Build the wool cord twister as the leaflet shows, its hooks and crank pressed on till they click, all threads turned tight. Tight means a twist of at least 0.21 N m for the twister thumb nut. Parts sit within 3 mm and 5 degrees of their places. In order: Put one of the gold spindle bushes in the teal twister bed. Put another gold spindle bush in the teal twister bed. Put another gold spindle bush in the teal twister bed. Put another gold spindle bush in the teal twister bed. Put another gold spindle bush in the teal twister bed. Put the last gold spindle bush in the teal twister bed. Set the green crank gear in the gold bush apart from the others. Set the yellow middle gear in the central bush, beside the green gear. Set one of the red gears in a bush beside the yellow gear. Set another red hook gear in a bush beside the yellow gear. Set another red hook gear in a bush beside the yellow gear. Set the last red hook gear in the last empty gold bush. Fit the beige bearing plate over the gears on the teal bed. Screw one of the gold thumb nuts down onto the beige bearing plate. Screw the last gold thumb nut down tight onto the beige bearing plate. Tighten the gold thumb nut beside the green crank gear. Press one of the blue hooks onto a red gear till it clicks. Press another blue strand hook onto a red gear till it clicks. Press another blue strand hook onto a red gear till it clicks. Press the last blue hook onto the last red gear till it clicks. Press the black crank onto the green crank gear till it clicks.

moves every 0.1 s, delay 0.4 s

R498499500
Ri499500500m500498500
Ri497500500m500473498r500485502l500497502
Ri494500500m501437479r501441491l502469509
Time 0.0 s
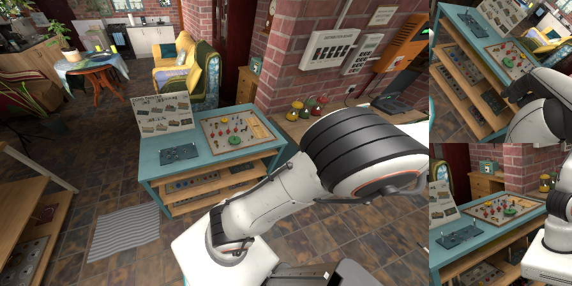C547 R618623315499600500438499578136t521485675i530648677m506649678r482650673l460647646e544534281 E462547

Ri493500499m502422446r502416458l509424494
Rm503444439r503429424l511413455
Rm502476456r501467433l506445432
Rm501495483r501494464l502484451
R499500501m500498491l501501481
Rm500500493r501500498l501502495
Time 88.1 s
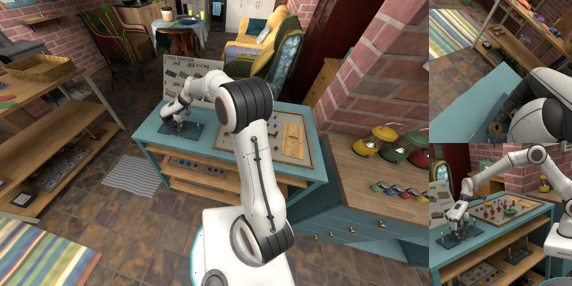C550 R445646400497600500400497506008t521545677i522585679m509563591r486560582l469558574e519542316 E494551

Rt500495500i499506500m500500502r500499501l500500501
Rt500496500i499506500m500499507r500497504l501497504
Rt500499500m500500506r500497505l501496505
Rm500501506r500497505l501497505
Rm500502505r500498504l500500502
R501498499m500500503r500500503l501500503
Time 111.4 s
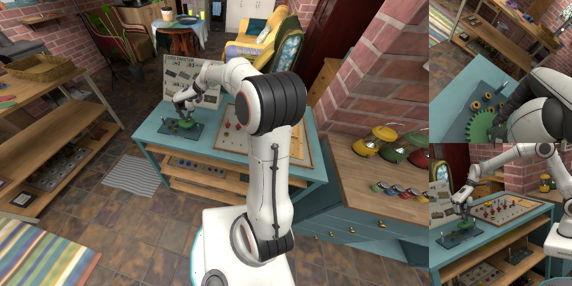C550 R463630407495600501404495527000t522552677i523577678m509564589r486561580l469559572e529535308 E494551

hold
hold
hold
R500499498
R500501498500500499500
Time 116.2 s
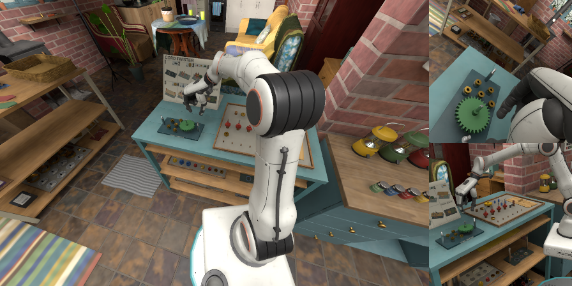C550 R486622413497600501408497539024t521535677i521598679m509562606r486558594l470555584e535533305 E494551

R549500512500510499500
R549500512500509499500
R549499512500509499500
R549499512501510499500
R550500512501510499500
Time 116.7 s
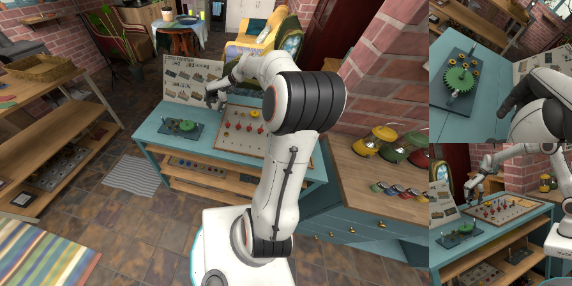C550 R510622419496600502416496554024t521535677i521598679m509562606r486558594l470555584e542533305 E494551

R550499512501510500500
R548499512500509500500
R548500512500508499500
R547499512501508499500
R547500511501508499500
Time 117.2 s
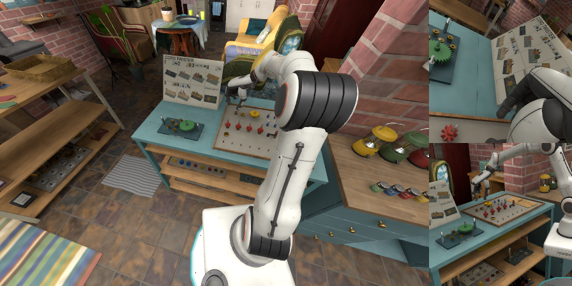C550 R540622427496600503429495570024t521535677i521598679m509562606r486558594l470555584e549534308 E494551

R540505510501507499500
R528514507500505499500
R516519504500503499500
R507521501
R501515500
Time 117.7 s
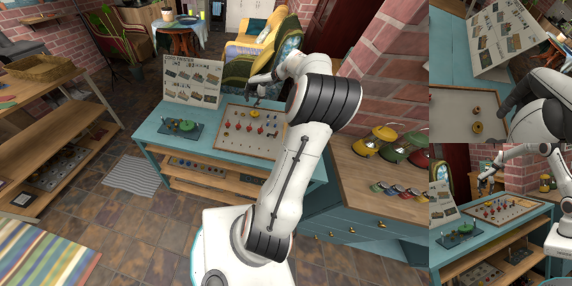C550 R563622434496600504439495579024t521535677i521598679m509562606r486558594l470555584e557539313 E494551

R499507499
hold
hold
hold
hold
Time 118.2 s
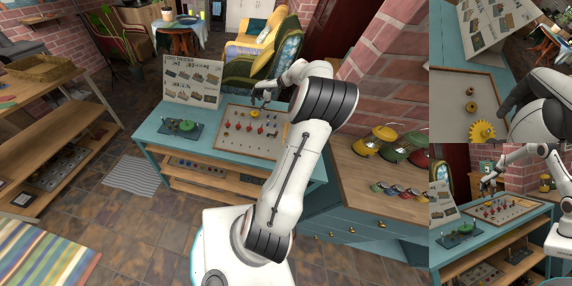C550 R570632436497600503442495581024t521535677i521598679m509562606r486558594l470555584e559542316 E494551

hold
R498499499
hold
hold
hold
R500506498t500507500i500492500
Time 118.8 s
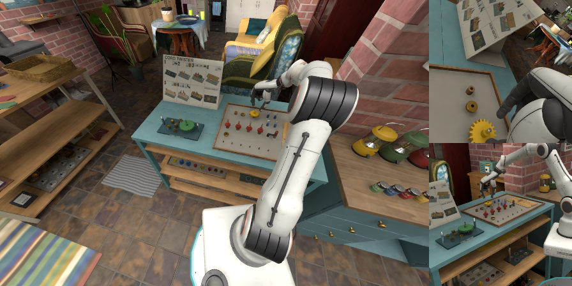C550 R569632435497600504442495581024t521535677i521598679m509562606r486558594l470555584e559541316 E494551

R500513498t500513500i501487500
R500515499t500505499i500495499m500500499r500500499
R500512500t500501500i500496499m499500500r500499500
R499506499t500503500i500497500
R499501499t500502500i500496500
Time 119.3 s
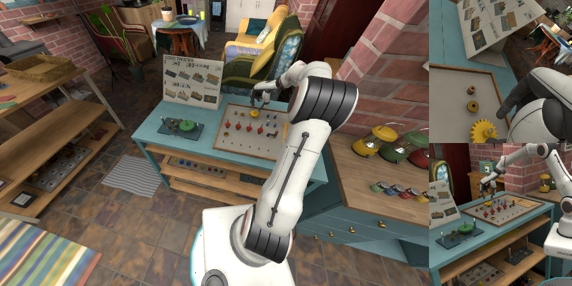C550 R569635435497600503442495581015t521541677i522591679m509562605r486558594l470555584e559542317 E494551

Rt501506498i501493498m500500496r500501496l501501497
R500499499t500503500i500497500m501500500r500501500l501500500
Rt500503501i500497501m500500501r500500501
Ri500499501
Rt500504500i501495500l500500501
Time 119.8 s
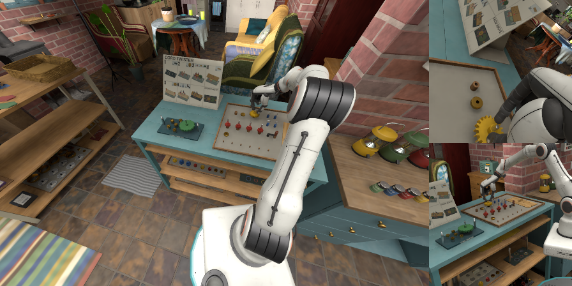C550 R569638435497600504442495581004t522547676i523582677m509562603r486557592l470556583e560542318 E494551

Rt500506500i501494500
Rt500506500
Rt500505500i500497500
Rt500503498i500495498m500500499r500500499l500500499
Rt500506498i501491497m500500495r500500496l500500496
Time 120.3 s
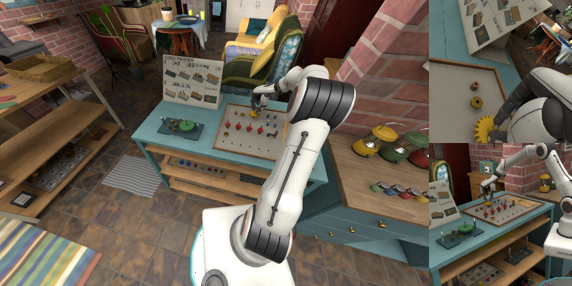C550 R569638435497600504442495581000t522551677i523579679m509562605r486557594l470556585e560542318 E494551

Rl501500496
Rt500508498i501492498m500500495r500500496l501501496
Rt501508498m500500496r500500496l501501496
Rm500500496r500500496
Rm500500496r500501496l500501497
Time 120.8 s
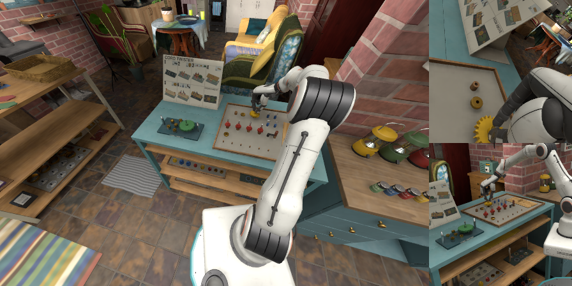C550 R569638435497600504442495581000t521552677i523577679m509562601r486557590l470556581e560542318 E494551

Rm500500496r500501496l500501497
R500498499m501500496l500501497
R500489499m500501496r499501498l500501498
R499477499
R497463498501498500500r499502499l500501499
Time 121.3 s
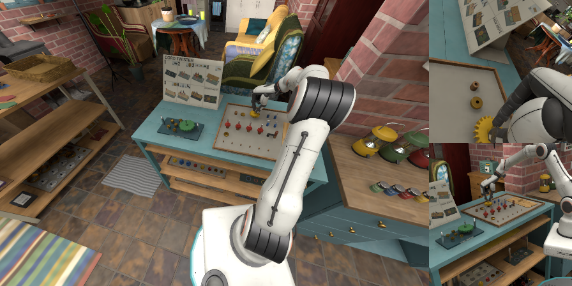C550 R569638435497600504442495581000t521553677i523577679m509562595r486557585l470557576e560542318 E494551

R493456497500496500500
R483456496500495500500
R472463494499494500500
R461473492499493500500
R454484491500492500500
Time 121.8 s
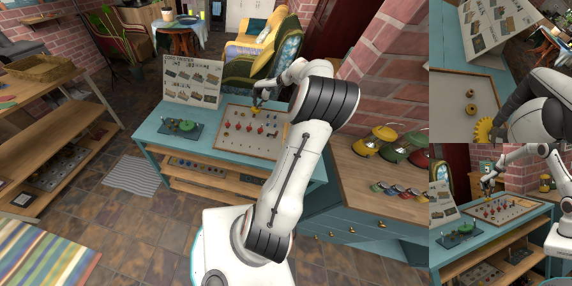C550 R567622435497600504439495579000t521553677i523577679m509563592r486559582l469559574e558540314 E494551

R450493490500491500500
R449497489499491501500
R448499489499491501500
R449499489500491501500
R448499489500490501500
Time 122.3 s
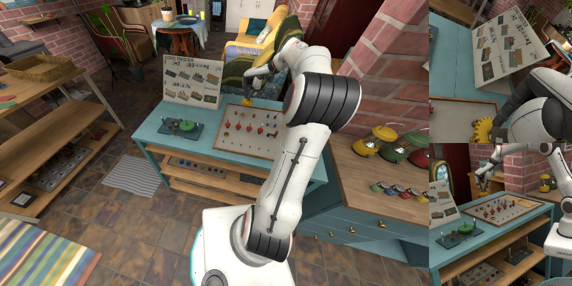C550 R543612430497600504428495569000t521553677i523577679m509563592r486559582l469559574e551536309 E494551

R449499489500490501500
R450499489500490501500
R448498489500490501500
R449498490500490501500
R449499490500490501500
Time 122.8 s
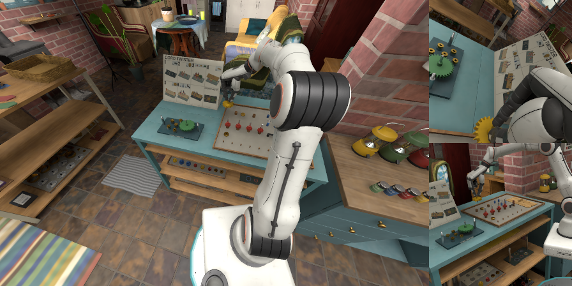C550 R515612425497600503416496555000t521553677i523577679m509563592r486559582l469559574e543534307 E494551

R450499489500490501500
R450499489500491501500
R449499489500491501500
R450499489500491501500
R449499490500491501500
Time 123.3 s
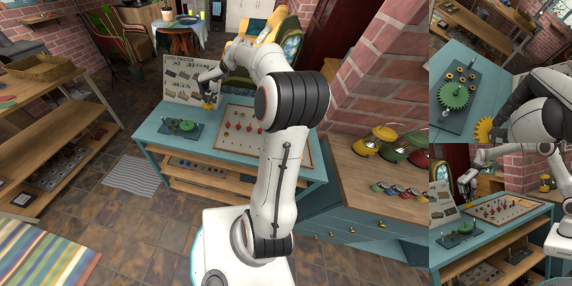C550 R489612420496600502408496539000t521553677i523577679m509563592r486559582l469559574e536534308 E494551

R450500490500492502500
R453506490500493502500
R458514491500493501500
R468527493500493501500
R481535496501495501500
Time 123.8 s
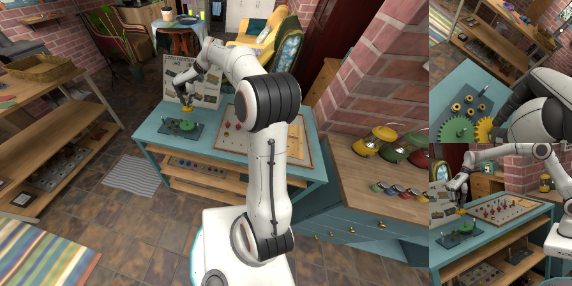C550 R458612414496600501402496522000t521553677i523577679m509563592r486559582l469559574e527538313 E494551

R493532498501497502500
R499524499
R502512500
hold
hold
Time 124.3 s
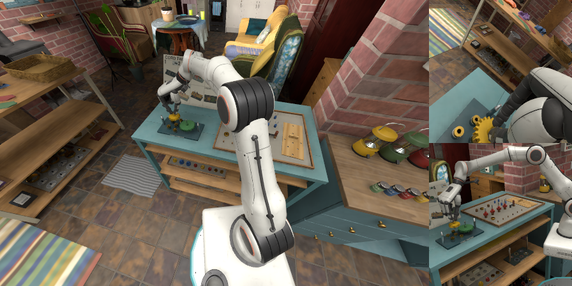C550 R445628411496600500401496512000t521553677i523577679m509563592r486559582l469559574e520543318 E494551

R502498499
R502499499500501500500
R502500499500503501500
R501501499501505501500
R501502499501506501500
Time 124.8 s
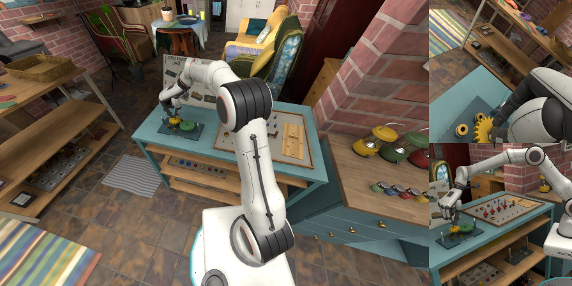C550 R445630411495600501401495512000t521553677i523577679m509563592r486559582l469559574e520543319 E494551

R501501498501506501500
R502501498501504501500
R501501499
R501501500
R501501499
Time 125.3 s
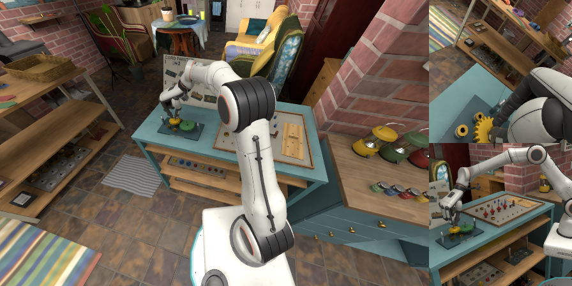C550 R445631411494600502403493522000t521553677i523577679m509563592r486559582l469559574e521541316 E494551

R501502499
R501503499
R501504499
R501504499
R501504499
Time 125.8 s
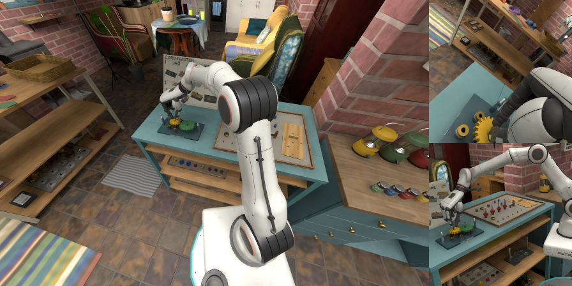C550 R445633411493600503403493522000t521553677i523577679m509563592r486559582l469559574e521541316 E494551

R501503499
R501503499
R501503499
hold
hold
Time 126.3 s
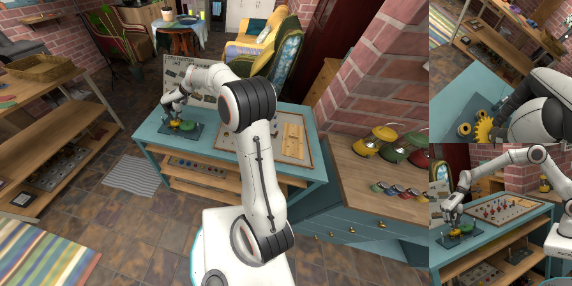C550 R445635411493600503403493522000t521553677i523577679m509563592r486559582l469559574e521541316 E494551

Rt501506498i501494498r500501499
Rt500502499i500498499r500501500
Rt500499500i500501500r500499500
R501500500t500499500i500501500r500499500
Rt500498500i500502500
Rt500497500i499503500
Rt500494500i499508500m500499502r500500502l500499502
Rm500499507r500500505l501497504
Rt500499500i499505500m500500506r500499505l500499504
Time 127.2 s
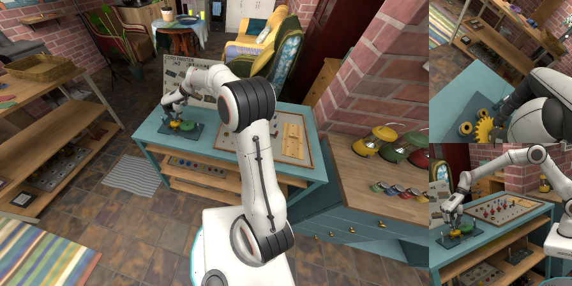C550 R445636411493600502403493522000t521551677i523578679m509563592r486559582l469559574e521542317 E494551

Rm500500506l501497505
Rm500501505r500500503l501498504
R501497499m500500503r500500503l501498504
R501495499t500499499i500501499m500500503r500500503
R502491499t500494499i499506499m500500503r500500503l501500502
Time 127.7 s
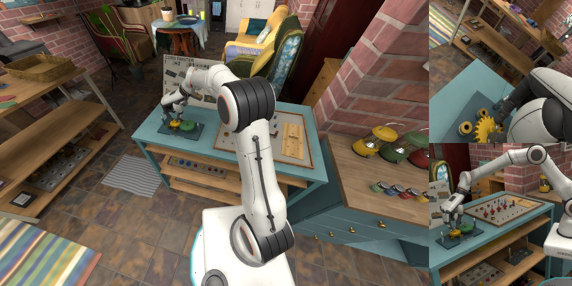C550 R445636411493600503403493522006t521547677i522586679m509563598r486558587l469557579e521542317 E494551

R502487499t500488500i499512500r500500503l501501502
R502479499i499512500m500499502r500500503
R504473499500501500500r500499502l500501501
R514473499500502500500
R524478499500504499500
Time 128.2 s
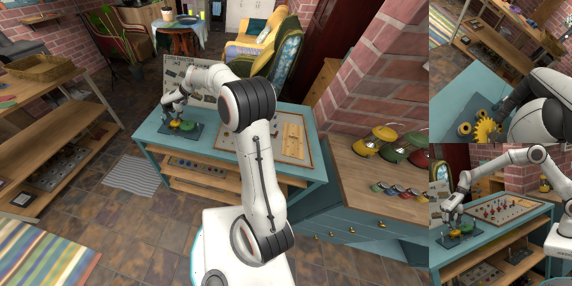C550 R446633411493600503403493522014t521542676i522591678m509563604r486558592l470555583e521541316 E494551

R537487499499506499500
R546495499499507500500
R552499499499508500500
R552499499499509499500
R552500499500509499500
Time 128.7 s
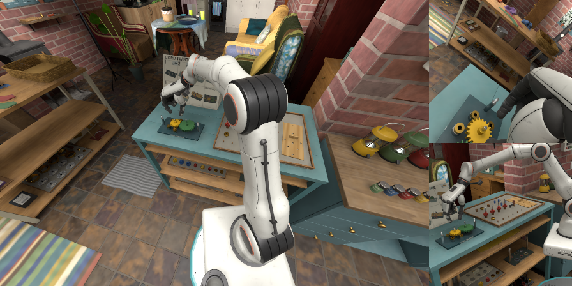C550 R455622411494600503404494528024t521535677i521598678m509562605r486557594l470556584e526536310 E494551

R552500499500509499500
R553499499499509499500
R551499499499509499500
R552500499499509498500
R551500499499509498500
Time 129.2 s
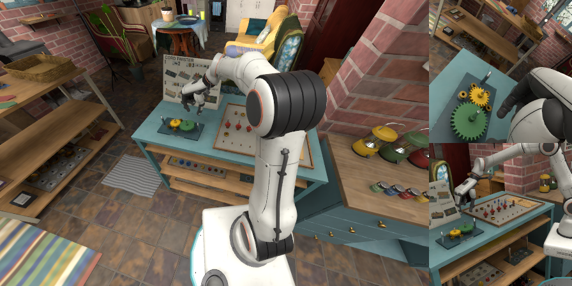C550 R484622411494600504410493544024t521535677i521598678m509562605r486557594l470556584e535531301 E494551

R550500499499508499500
R548500499499507499500
R538505499499505498500
R527510499499504498500
R514516499
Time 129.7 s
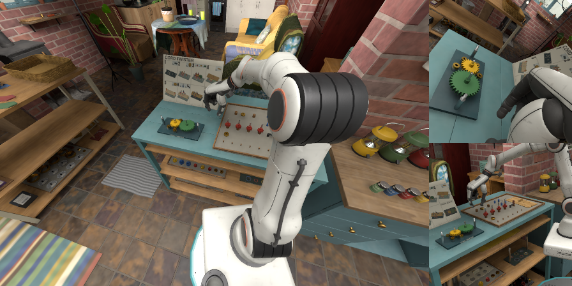C550 R509622411495600504418494557024t521535677i521598678m509562605r486557594l470556584e541529295 E494551

R505518499
R501512499
hold
R500498499501500500500
hold
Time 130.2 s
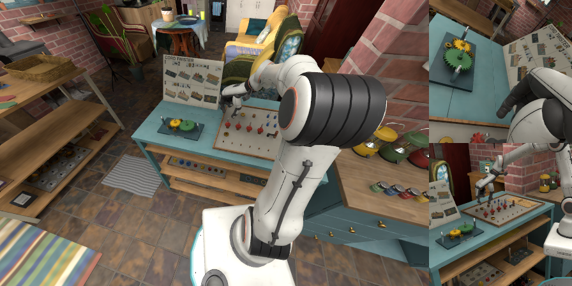C550 R524627411496600503423495564024t521535677i521598678m509562605r486557594l470556584e544529296 E494551

hold
R501505499t500504500i500498500
R502511499t500510500i500492500
R502515499t501512500i501489500
R501515499t501505500i501489500
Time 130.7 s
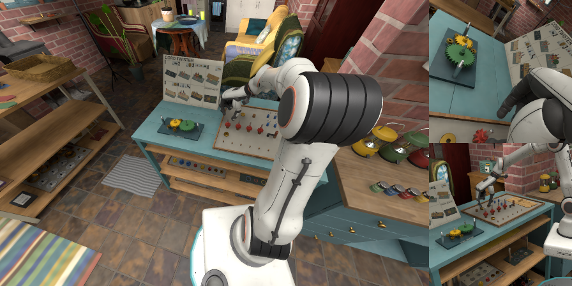C550 R524629411496600503423495563024t521535677i521598678m509562605r486557594l470556584e544529296 E494551

R500513499t500504500i500495500
R500509500
R500504500t500506499i500496499m500500497r500500497l500500498
Rt500501500i500499500m500500501r499500500l501500500
Rr500500501l500500501
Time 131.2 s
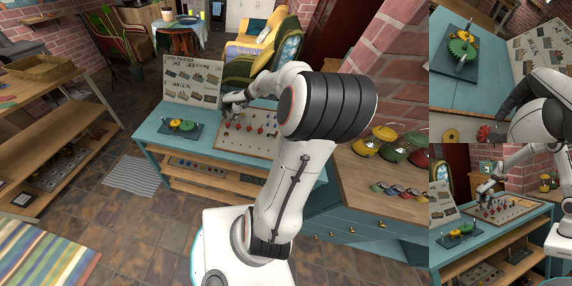C550 R524637411496600503423495563007t522545677i522586678m509562605r486557594l470556584e544530299 E494551

Rt500501500i500499500
Rt500505500i500496500
hold
Rt500505500i501496500
Rt500505500i501496500
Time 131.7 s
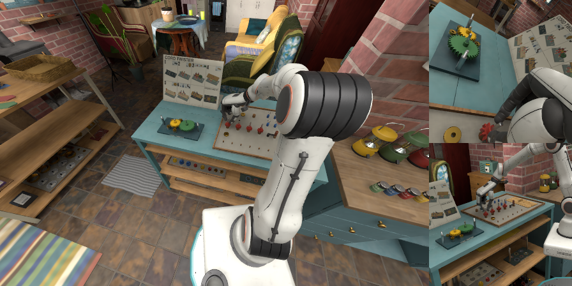C550 R524638411496600503423495563004t521548677i522585678m509562606r486557594l470556585e544531300 E494551

Rt500502500i501496500
Rt500503499i500497499m500500499r500500499l501500499
Rt500506498i500495498m500499495r500500496l501500496
hold
Rt501507498i501493498m500500495r500500496l501501496
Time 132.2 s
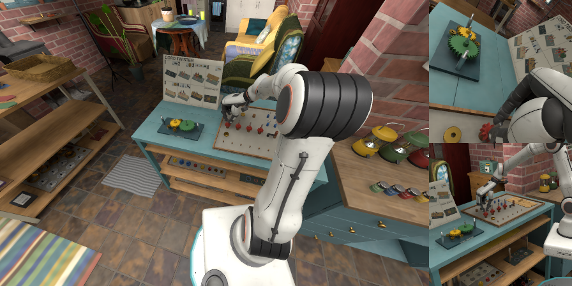C550 R524638411496600503423495563000t521554677i523580679m509562606r486557594l469556585e544531300 E494551

Rm500500495r500500496l501501496
Rr500500496
Rt501507498i501494498m500500496r500501496l500501497
Rm500500496r500501496l500501497
hold
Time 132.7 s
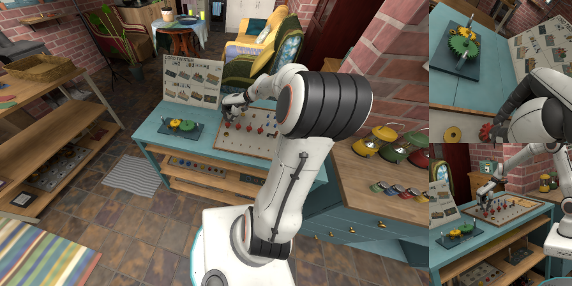C550 R524638411496600503423495563000t521554677i523579678m509562599r486557589l470556580e544531300 E494551

Rm500501496r499501497l500501497
R501499499
hold
Rr500502499
hold
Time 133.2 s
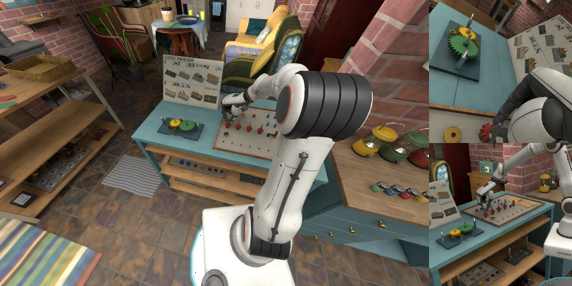C550 R524638411496600503423495563000t521554677i523579678m509562594r486558583l470558575e544531300 E494551

hold
R501489499
R500478498
R498466499500498500500
R493461500500497500500
R485463500500496500500
R476470501499494500500
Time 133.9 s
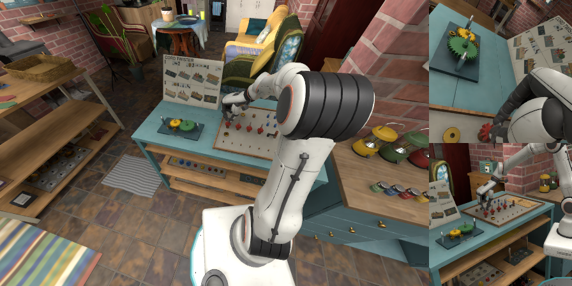C550 R524632411496600503423495563000t521554677i523579678m509563592r486560581l469558574e544530298 E494551

R466481503499493500500
R459490504500493500500
R453496504500491500500
R451497504500491501500
R450499505501491501500
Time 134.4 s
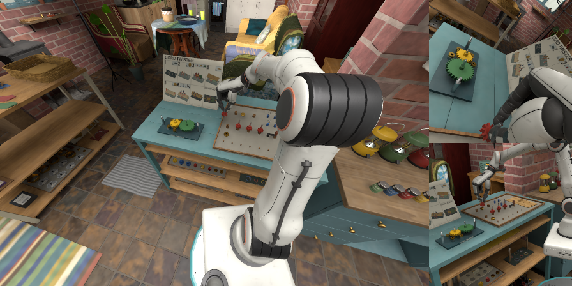C550 R512616413496600502416495555000t521554677i523579678m509563592r486560581l469558574e542529296 E494551

R450499505501490501500
R450499504500490501500
R451499504501491501500
R450498504501491502500
R451498504501491502500
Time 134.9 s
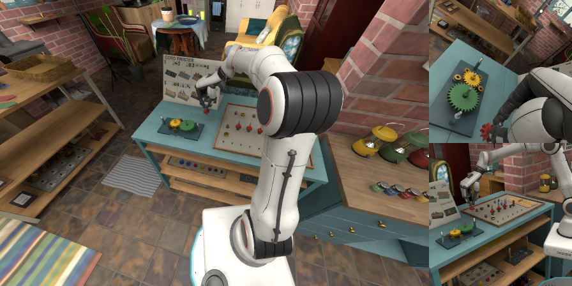C550 R484616415497600501408496539000t521554677i523579678m509563592r486560581l469558574e535533305 E494551

R450499505501491502500
R451500505501491501500
R454503504500492501500
R459508504500493502500
R470518503501494502500
